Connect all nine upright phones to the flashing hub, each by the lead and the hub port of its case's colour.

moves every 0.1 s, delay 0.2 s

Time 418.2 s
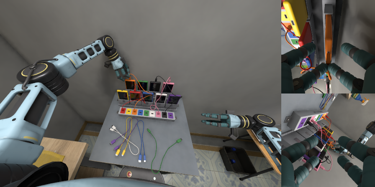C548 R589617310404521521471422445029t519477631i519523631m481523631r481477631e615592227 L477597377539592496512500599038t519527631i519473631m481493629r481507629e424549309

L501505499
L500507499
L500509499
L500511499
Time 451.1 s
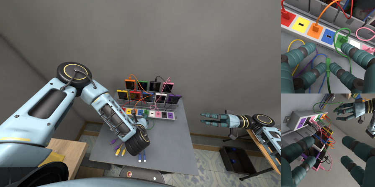C548 R588617310404521521471422445041t519471631i519529631m481529631r481471631e615592228 L500624318507571570591468524037t519527631i519473631m481491630r481509630e438548312

L512465548476485469500
L511466551475484471500
L511467553473483472500
L510468554472482474500
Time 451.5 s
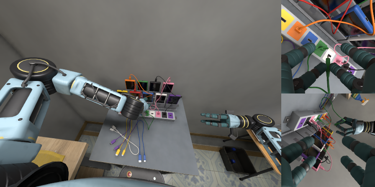C548 R588617310404521521471422445041t519471631i519529631m481529631r481471631e615592228 L505613333523583551570450550037t519527631i519473631m481491630r481509630e419545308

L509468554470482476500
L506469554469481478500
L504471552468481480500
L501474550467481483500
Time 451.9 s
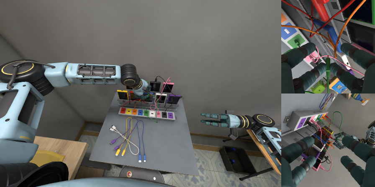C548 R588617310404521521471422445041t519471631i519529631m481529631r481471631e615592227 L508603351538588528543457579037t519527631i519473631m481491630r481509630e417546307

L496479547467482485500
L486486544470484488500
L476495540475487491500
L470504530483491495500
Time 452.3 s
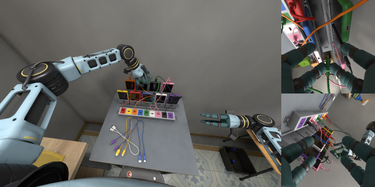C548 R588617310405521521471422445041t519471631i519529631m481529631r481471631e615592227 L508595367550586503519486597037t519527631i519473631m481491630r481509630e426550310

L469510519
L477509509
hold
hold
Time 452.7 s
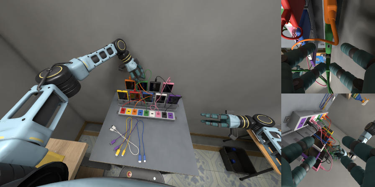C548 R588617310404521521471422445041t519471631i519529631m481529631r481471631e615592227 L499597375554584494511500599037t519527631i519473631m481491630r481509630e432553311

hold
L499500499
hold
hold
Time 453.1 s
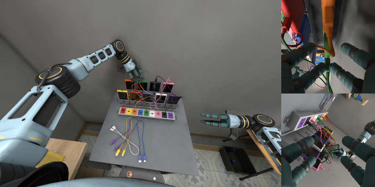C548 R588617310404521521471422445041t519471631i519529631m481529631r481471631e615592227 L498598375554584494511500599037t519527631i519473631m481491630r481509630e431553311

hold
L499498499
L497497499
L495497499500501499500
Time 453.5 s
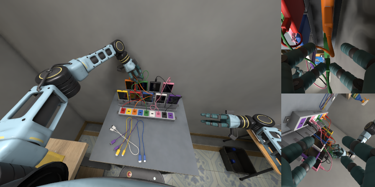C548 R588617310404521521471422445041t519471631i519529631m481529631r481471631e615592227 L498598375554584494511500599037t519527631i519473631m481491630r481509630e431553311

L493498499500502498500
L492499499499502498500
L491500499499502499500
L491500499499502499500
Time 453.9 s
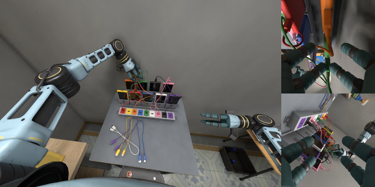C548 R588617310404521521471422445041t519471631i519529631m481529631r481471631e615592227 L497597376555583493512500599037t519527631i519473631m481491630r481509630e431554311

L493502499
L496503499
L498505499
L499506499
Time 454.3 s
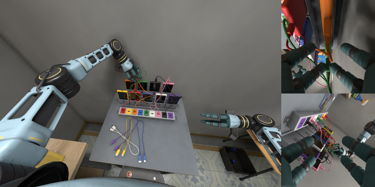C548 R588617310404521521471422445041t519471631i519529631m481529631r481471631e615592227 L495598376556583491514501599037t519527631i519473631m481491630r481509630e431554311

L499506499
hold
L499502499
L500501499t500501500
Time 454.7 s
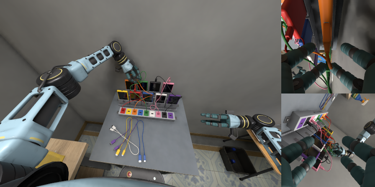C548 R588617310404521521471422445041t519471631i519529631m481529631r481471631e615592227 L495600376556583492514501599037t519527631i519473631m481491630r481509630e431555311

L502501498
L505500498t500502500
L506500498
L507499498
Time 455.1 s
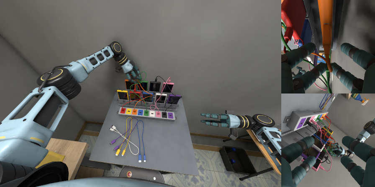C548 R588617310404521521471422445041t519471631i519529631m481529631r481471631e615592227 L496600376556583492514501599038t519527631i519473631m481491630r481509630e432555311

L507499498
L507499498
L507499498e508495502
L507499498e508497501
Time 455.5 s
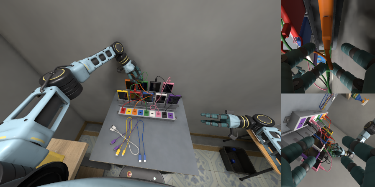C548 R588617310404521521471422445041t519471631i519529631m481529631r481471631e615592228 L498600376556583492514501599038t519527631i519473631m481491630r481509630e433555311

L507500498t500499500e508498501
L507500498
L506500498t500498500
hold
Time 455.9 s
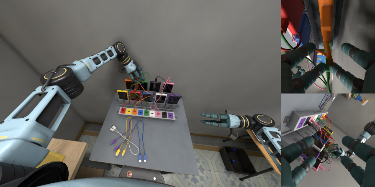C548 R588617310404521521471422445041t519471631i519529631m481529631r481471631e615592228 L501601375556583492514501599037t519527631i519473631m481491630r481509630e434555312

hold
L496499499t500502500
L494499499
L492499499
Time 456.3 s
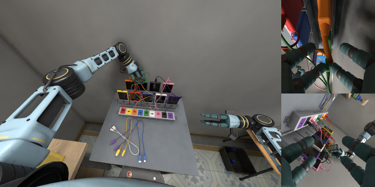C548 R588617310404521521471422445041t519471631i519529631m481529631r481471631e615592227 L502601375555583492514501599036t519525631i519473631m481491630r481509630e435555311

L491499500t500502500
L491499500t500502500
L492500500t500502500
hold
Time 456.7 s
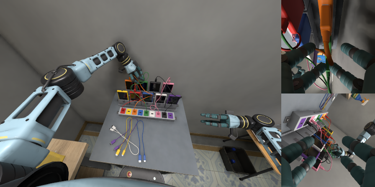C548 R588617310404521521471422445041t519471631i519529631m481529631r481471631e615593227 L499601375556583492514501599037t519527631i519473631m481491630r481509630e434555311

Lt500502500
hold
hold
L498500499500499500500
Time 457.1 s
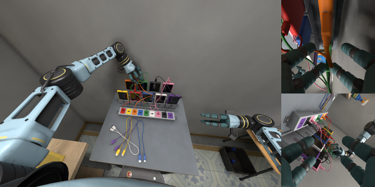C548 R588617310404521521471422445041t519471631i519529631m481529631r481471631e615593228 L498601376556583492514501599038t519528631i519473631m481491630r481509630e433555311

L498500498502496502500
L498501496503493503500
L498502496503493502500t500498500
L499503497t500498500
L499503498
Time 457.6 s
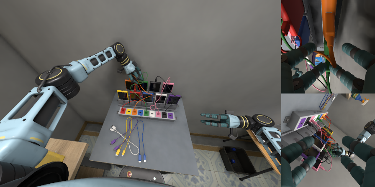C548 R588617310404521521471422445041t519471631i519529631m481529631r481471631e615593227 L498601375554584497508498600039t519528631i519473631m481491630r481509630e429555311

hold
hold
hold
L499500499
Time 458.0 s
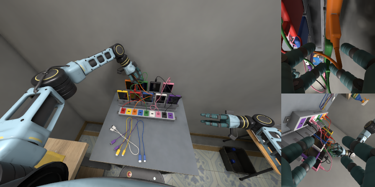C548 R588617310404521521471422445041t519471631i519529631m481529631r481471631e615593228 L498601375554584498506498600037t519527631i519473631m481491630r481509630e428555310

L499498500
L499497500500501502500
L500497500499502504500
L500497499499503506500
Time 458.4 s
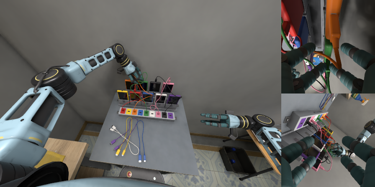C548 R588617310404521521471422445041t519471631i519529631m481529631r481471631e615593227 L498601375554584498507498600037t519527631i519473631m481491630r481509630e428555310

L500497499498504507500
L500498499499503506500
L499499499499502504500
L499501499500501502500
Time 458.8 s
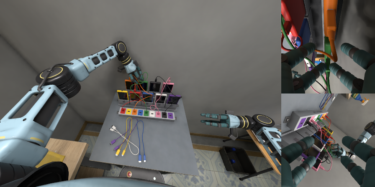C548 R588617310404521521471422445041t519471631i519529631m481529631r481471631e615592227 L498600375548588495511500599037t519527631i519473631m481491630r481509630e433553311

L498503499
L499504498
L499505498
hold
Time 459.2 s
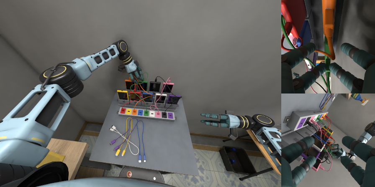C548 R588617310404521521471422445041t519471631i519529631m481529631r481471631e615593227 L498601375546589494511501599037t519527631i519473631m481491630r481509630e435553312

L499504499
L499499499
hold
hold
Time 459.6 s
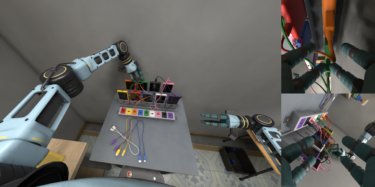C548 R588617310404521521471422445041t519471631i519529631m481529631r481471631e615593228 L498601375546588494511500599037t519527631i519473631m481491630r481509630e435553312

hold
hold
hold
L498501498501498499500
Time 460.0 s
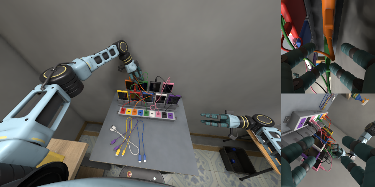C548 R588617310404521521471422445041t519471631i519529631m481529631r481471631e615592227 L498601375546589494511501599037t519527631i519473631m481491630r481509630e435553311

L498502497502494498500
L497503497
L498503498501501498500
L499503500500507499500
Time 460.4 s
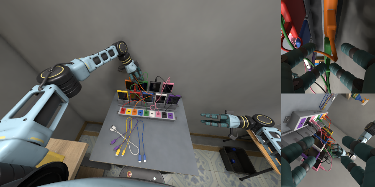C548 R588617310404521521471422445041t519471631i519529631m481529631r481471631e615593227 L498601375548588498507499600037t519527631i519473631m481491630r481509630e431553311

L500503501500511500500
hold
L500504499500501500500
L500506497500496500500
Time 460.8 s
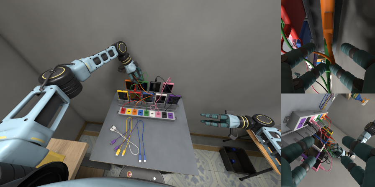C548 R588617310404521521471422445041t519471631i519529631m481529631r481471631e615593228 L498601375548587494516499599037t519527631i519473631m481491630r481509630e434554312

L499507498
L499508498
L500507499
hold
